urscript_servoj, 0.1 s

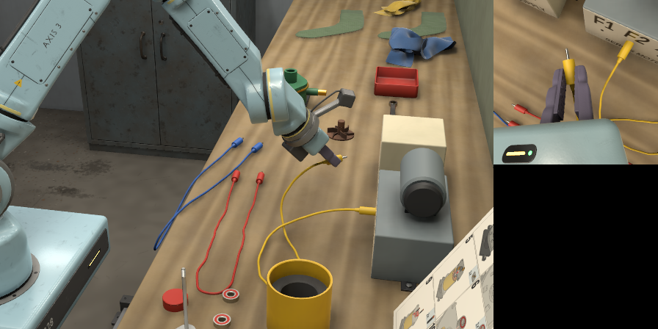R joints -50 36 -27 112 112 22 60, 575 313 978, 55 40 -74, 59 -81 0, 12. Torso joints 536. Base. Camera 646 -799 1551, -18 87 -47, 98 20 0
servoj([-0.8706, 0.6365, -0.4715, 1.9478, 1.9559, 0.3906, 1.0471])
rq_move(212)
set_torso([0.536])
set_base([0.000, 0.000, 0.0000])

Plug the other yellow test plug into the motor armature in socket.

servoj([-0.9567, 0.6623, -0.6036, 2.0243, 2.1681, 0.3994, 0.9863])
rq_move(254)
